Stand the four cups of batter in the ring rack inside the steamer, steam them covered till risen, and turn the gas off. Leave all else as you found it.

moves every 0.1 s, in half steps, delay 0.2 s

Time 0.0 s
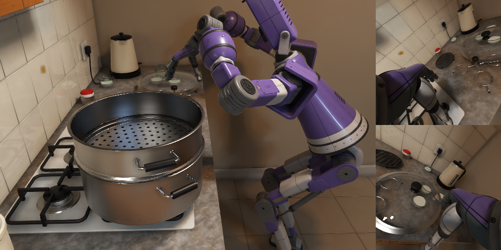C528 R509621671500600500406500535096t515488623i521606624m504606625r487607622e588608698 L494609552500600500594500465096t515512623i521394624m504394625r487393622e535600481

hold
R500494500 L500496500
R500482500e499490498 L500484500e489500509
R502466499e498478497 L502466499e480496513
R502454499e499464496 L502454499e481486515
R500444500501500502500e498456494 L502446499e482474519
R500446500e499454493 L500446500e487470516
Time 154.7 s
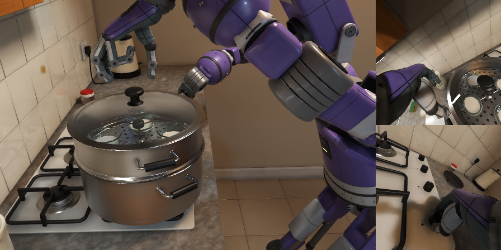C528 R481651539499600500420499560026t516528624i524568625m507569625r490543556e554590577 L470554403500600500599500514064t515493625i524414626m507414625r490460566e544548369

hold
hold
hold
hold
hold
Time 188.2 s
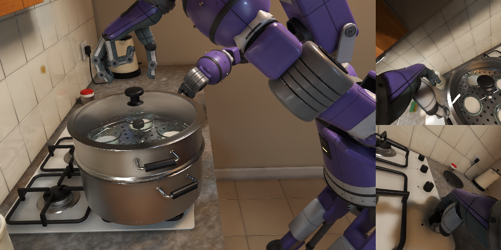C528 R481651539499600500420499560026t515527624i524568625m506569625r490543556e554590577 L470554403500600500599500514064t515493625i524414626m507414625r490460566e544548369

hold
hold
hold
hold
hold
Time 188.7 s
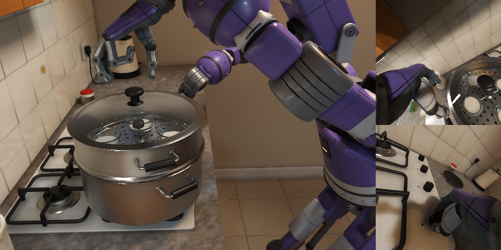C528 R481651539499600500420499560026t515527624i524568625m506569625r490543556e554590577 L470554403500600500599500514064t515493625i524414626m507414625r490460566e544548369

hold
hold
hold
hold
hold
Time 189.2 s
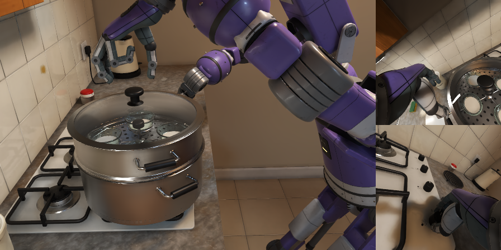C528 R481651539499600500420499560026t515527624i524568625m506569625r490543556e554590577 L470554403500600500599500514064t515493625i524414626m507414625r490460566e544548369

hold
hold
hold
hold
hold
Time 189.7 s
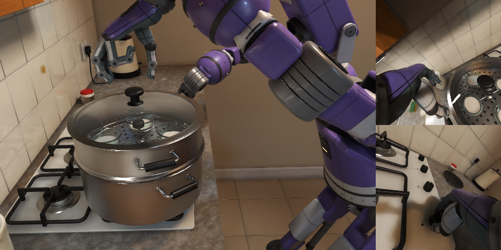C528 R481651539499600500420499560026t515527624i524568625m506569625r490543556e554590577 L470554403500600500599500514064t515493625i524414626m507414625r490460566e544548369

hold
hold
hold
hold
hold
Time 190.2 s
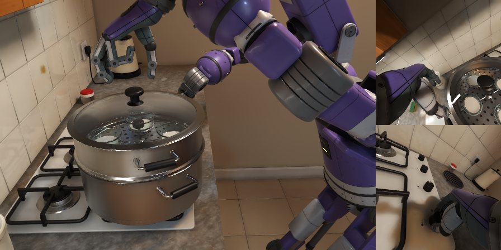C528 R481651539499600500420499560026t515527624i524568625m506569625r490543556e554590577 L470554403500600500599500514064t515493625i524414626m507414625r490460566e544548369

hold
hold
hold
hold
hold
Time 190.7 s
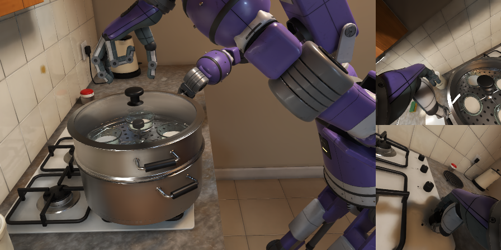C528 R481651539499600500420499560026t515527624i524568625m506569625r490543556e554590577 L470554403500600500599500514064t515493625i524414626m507414625r490460566e544548369

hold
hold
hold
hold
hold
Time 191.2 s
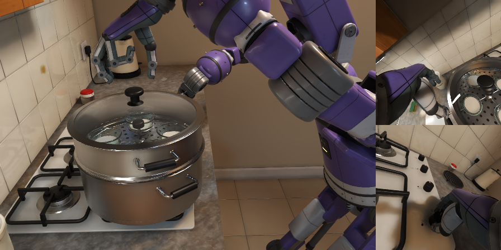C528 R481651539499600500420499560026t515527624i524568625m506569625r490543556e554590577 L470554403500600500599500514064t515493625i524414626m507414625r490460566e544548369

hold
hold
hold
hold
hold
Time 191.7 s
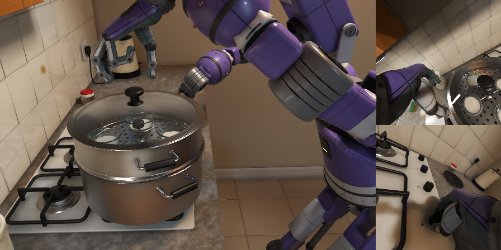C528 R481651539499600500420499560026t515527624i524568625m506569625r490543556e554590577 L470554403500600500599500514064t515493625i524414626m507414625r490460566e544548369

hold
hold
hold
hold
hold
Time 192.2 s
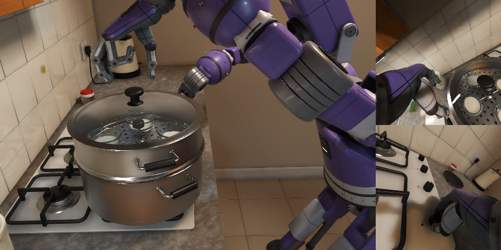C528 R481651539499600500420499560026t515527624i524568625m506569625r490543556e554590577 L470554403500600500599500514064t515493625i524414626m507414625r490460566e544548369

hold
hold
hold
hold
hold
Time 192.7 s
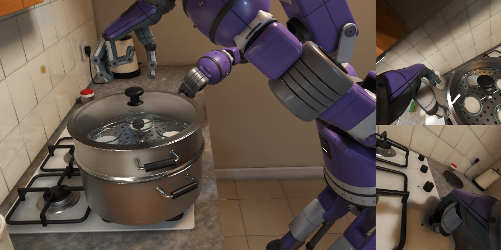C528 R481651539499600500420499560026t515527624i524568625m506569625r490543556e554590577 L470554403500600500599500514064t515493625i524414626m507414625r490460566e544548369

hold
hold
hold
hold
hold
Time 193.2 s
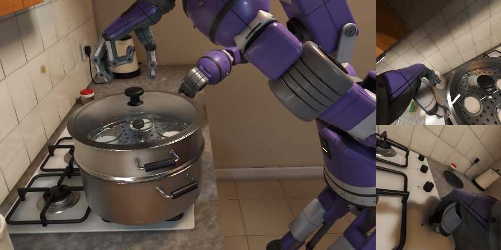C528 R481651539499600500420499560026t515527624i524568625m506569625r490543556e554590577 L470554403500600500599500514064t515493625i524414626m507414625r490460566e544548369

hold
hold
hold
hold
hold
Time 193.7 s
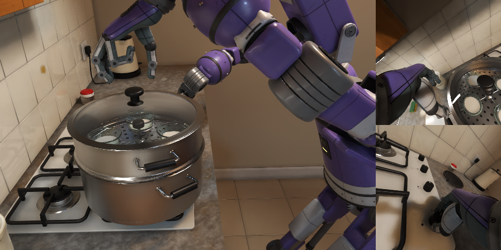C528 R481651539499600500420499560026t515527624i524568625m506569625r490543556e554590577 L470554403500600500599500514064t515493625i524414626m507414625r490460566e544548369

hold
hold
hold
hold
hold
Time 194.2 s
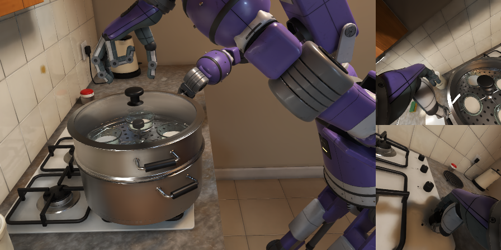C528 R481651539499600500420499560026t515527624i524568625m506569625r490543556e554590577 L470554403500600500599500514064t515493625i524414626m507414625r490460566e544548369

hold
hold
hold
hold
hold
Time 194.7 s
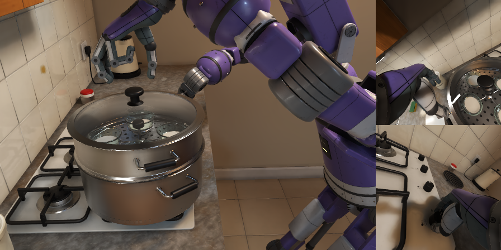C528 R481651539499600500420499560026t515527624i524568625m506569625r490543556e554590577 L470554403500600500599500514064t515493625i524414626m507414625r490460566e544548369

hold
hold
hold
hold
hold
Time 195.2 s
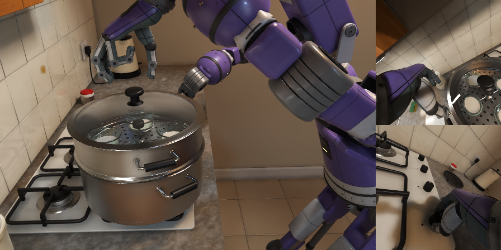C528 R481651539499600500420499560026t515527624i524568625m506569625r490543556e554590577 L470554403500600500599500514064t515493625i524414626m507414625r490460566e544548369

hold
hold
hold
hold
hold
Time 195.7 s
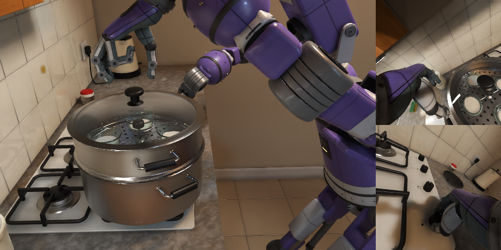C528 R481651539499600500420499560026t515527624i524568625m506569625r490543556e554590577 L470554403500600500599500514064t515493625i524414626m507414625r490460566e544548369

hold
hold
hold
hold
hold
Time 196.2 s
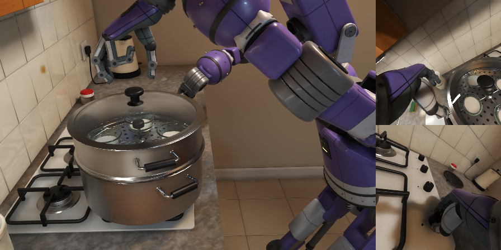C528 R481651539499600500420499560026t515527624i524568625m506569625r490543556e554590577 L470554403500600500599500514064t515493625i524414626m507414625r490460566e544548369

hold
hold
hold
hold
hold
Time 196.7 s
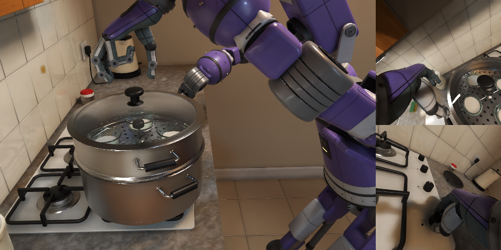C528 R481651539499600500420499560026t515527624i524568625m506569625r490543556e554590577 L470554403500600500599500514064t515493625i524414626m507414625r490460566e544548369

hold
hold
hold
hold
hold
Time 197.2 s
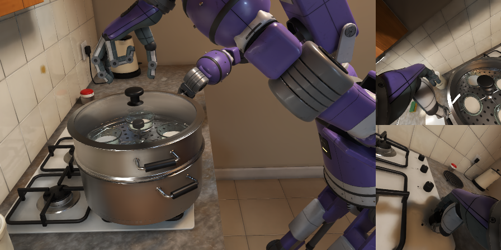C528 R481651539499600500420499560026t515527624i524568625m506569625r490543556e554590577 L470554403500600500599500514064t515493625i524414626m507414625r490460566e544548369

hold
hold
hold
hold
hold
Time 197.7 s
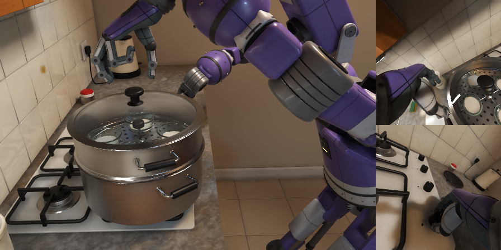C528 R481651539499600500420499560026t515527624i524568625m506569625r490543556e554590577 L470554403500600500599500514064t515493625i524414626m507414625r490460566e544548369

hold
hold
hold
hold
Rt501526491
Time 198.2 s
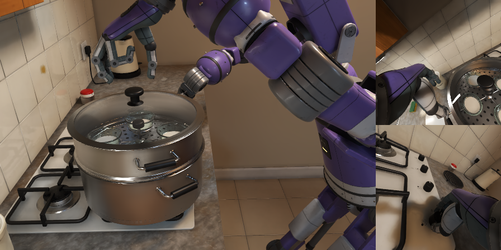C528 R481651539499600500420499560026t515527624i524568625m506569625r490543556e554590577 L470554403500600500599500514064t515493625i524414626m507414625r490460566e544548369

hold
hold
hold
hold
hold
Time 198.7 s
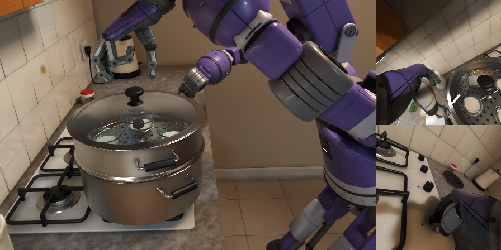C528 R481651539499600500420499560026t515527624i524568625m506569625r490543556e554590577 L470554403500600500599500514064t515493625i524414626m507414625r490460566e544548369

hold
hold
hold
hold
hold
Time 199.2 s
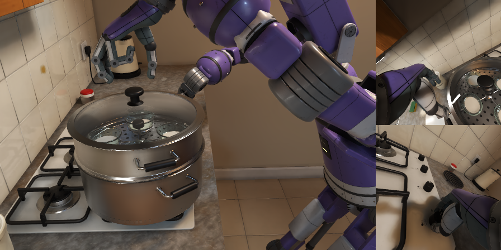C528 R481651539499600500420499560026t515527624i524568625m506569625r490543556e554590577 L470554403500600500599500514064t515493625i524414626m507414625r490460566e544548369

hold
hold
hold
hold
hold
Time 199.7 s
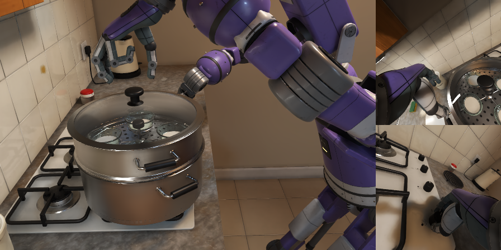C528 R481651539499600500420499560026t515527624i524568625m506569625r490543556e554590577 L470554403500600500599500514064t515493625i524414626m507414625r490460566e544548369

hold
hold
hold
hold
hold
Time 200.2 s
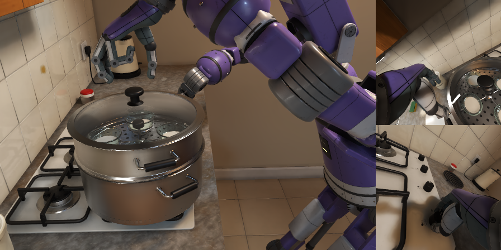C528 R481651539499600500420499560026t515527624i524568625m506569625r490543556e554590577 L470554403500600500599500514064t515493625i524414626m507414625r490460566e544548369

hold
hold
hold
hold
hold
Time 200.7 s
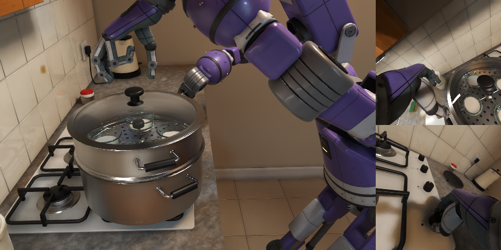C528 R481651539499600500420499560026t515527624i524568625m506569625r490543556e554590577 L470554403500600500599500514064t515493625i524414626m507414625r490460566e544548369

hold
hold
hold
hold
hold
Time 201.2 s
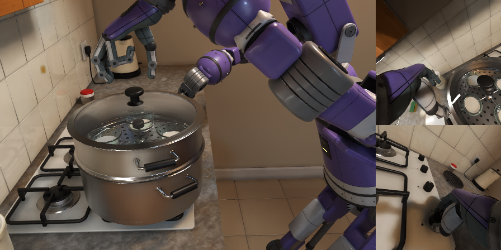C528 R481651539499600500420499560026t515527624i524568625m506569625r490543556e554590577 L470554403500600500599500514064t515493625i524414626m507414625r490460566e544548369

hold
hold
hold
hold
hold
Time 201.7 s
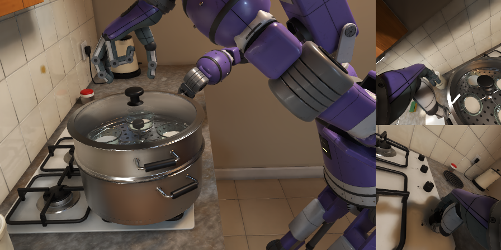C528 R481651539499600500420499560026t515527624i524568625m506569625r490543556e554590577 L470554403500600500599500514064t515493625i524414626m507414625r490460566e544548369

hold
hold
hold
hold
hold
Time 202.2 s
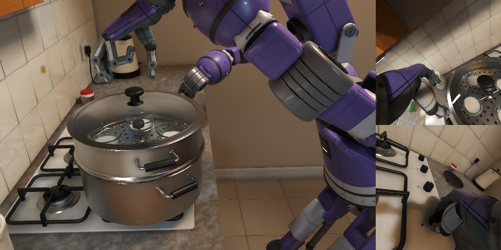C528 R481651539499600500420499560026t515527624i524568625m506569625r490543556e554590577 L470554403500600500599500514064t515493625i524414626m507414625r490460566e544548369

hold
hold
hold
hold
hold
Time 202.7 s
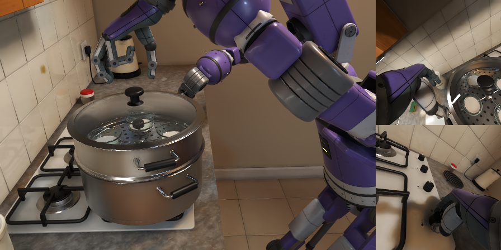C528 R481651539499600500420499560026t515527624i524568625m506569625r490543556e554590577 L470554403500600500599500514064t515493625i524414626m507414625r490460566e544548369

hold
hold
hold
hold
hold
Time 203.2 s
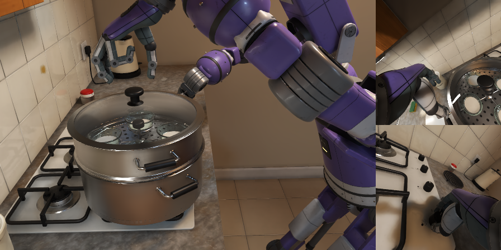C528 R481651539499600500420499560026t515527624i524568625m506569625r490543556e554590577 L470554403500600500599500514064t515493625i524414626m507414625r490460566e544548369

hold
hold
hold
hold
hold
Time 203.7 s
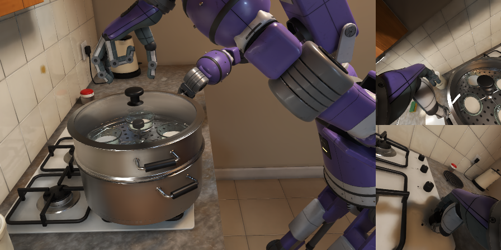C528 R481651539499600500420499560026t515527624i524568625m506569625r490543556e554590577 L470554403500600500599500514064t515493625i524414626m507414625r490460566e544548369

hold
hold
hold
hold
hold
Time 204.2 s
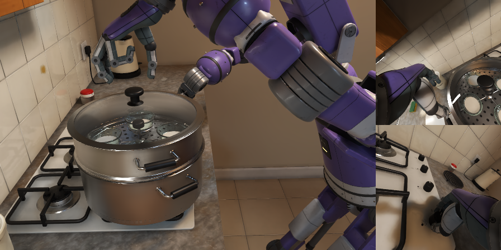C528 R481651539499600500420499560026t515527624i524568625m506569625r490543556e554590577 L470554403500600500599500514064t515493625i524414626m507414625r490460566e544548369

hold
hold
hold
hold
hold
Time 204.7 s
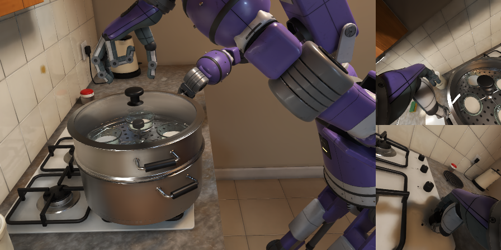C528 R481651539499600500420499560026t515527624i524568625m506569625r490543556e554590577 L470554403500600500599500514064t515493625i524414626m507414625r490460566e544548369

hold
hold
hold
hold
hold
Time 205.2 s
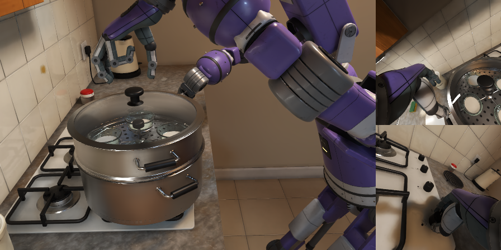C528 R481651539499600500420499560026t515527624i524568625m506569625r490543556e554590577 L470554403500600500599500514064t515493625i524414626m507414625r490460566e544548369

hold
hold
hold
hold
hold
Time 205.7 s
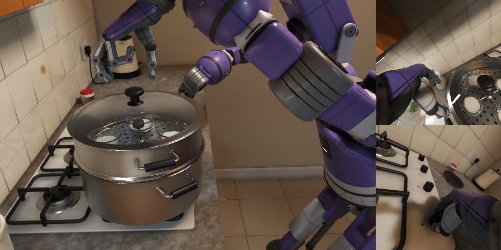C528 R481651539499600500420499560026t515527624i524568625m506569625r490543556e554590577 L470554403500600500599500514064t515493625i524414626m507414625r490460566e544548369

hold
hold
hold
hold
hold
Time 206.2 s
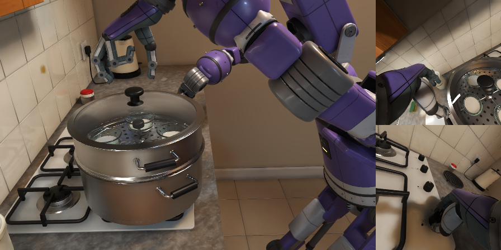C528 R481651539499600500420499560026t515527624i524568625m506569625r490543556e554590577 L470554403500600500599500514064t515493625i524414626m507414625r490460566e544548369

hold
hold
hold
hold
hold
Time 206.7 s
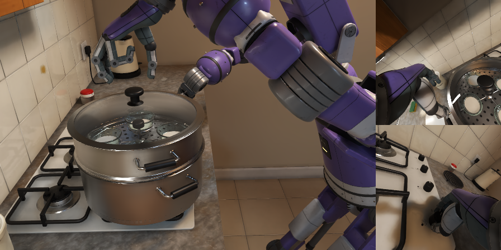C528 R481651539499600500420499560026t515527624i524568625m506569625r490543556e554590577 L470554403500600500599500514064t515493625i524414626m507414625r490460566e544548369

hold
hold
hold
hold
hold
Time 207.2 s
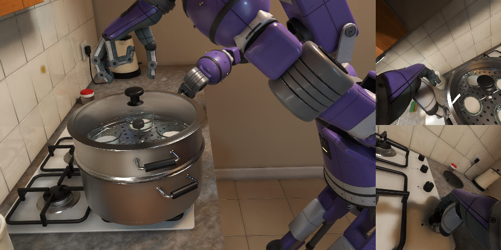C528 R481651539499600500420499560026t515527624i524568625m506569625r490543556e554590577 L470554403500600500599500514064t515493625i524414626m507414625r490460566e544548369

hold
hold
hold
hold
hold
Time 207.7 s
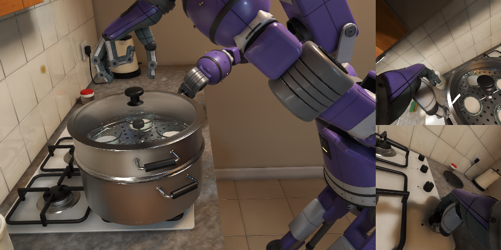C528 R481651539499600500420499560026t515527624i524568625m506569625r490543556e554590577 L470554403500600500599500514064t515493625i524414626m507414625r490460566e544548369

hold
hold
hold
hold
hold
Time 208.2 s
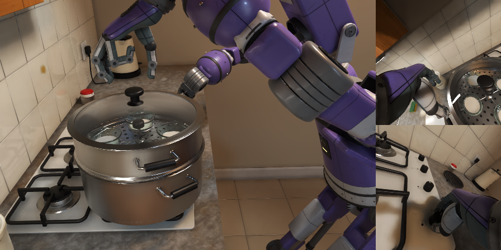C528 R481651539499600500420499560026t515527624i524568625m506569625r490543556e554590577 L470554403500600500599500514064t515493625i524414626m507414625r490460566e544548369

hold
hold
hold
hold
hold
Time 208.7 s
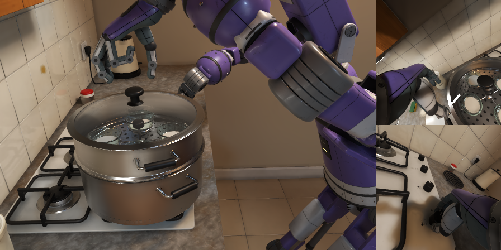C528 R481651539499600500420499560026t515527624i524568625m506569625r490543556e554590577 L470554403500600500599500514064t515493625i524414626m507414625r490460566e544548369

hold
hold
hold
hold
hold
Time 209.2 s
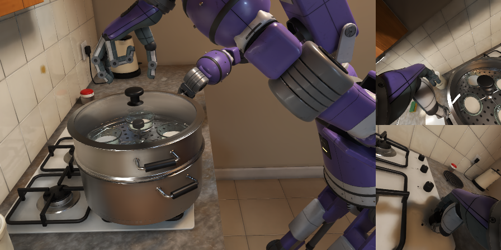C528 R481651539499600500420499560026t515527624i524568625m506569625r490543556e554590577 L470554403500600500599500514064t515493625i524414626m507414625r490460566e544548369

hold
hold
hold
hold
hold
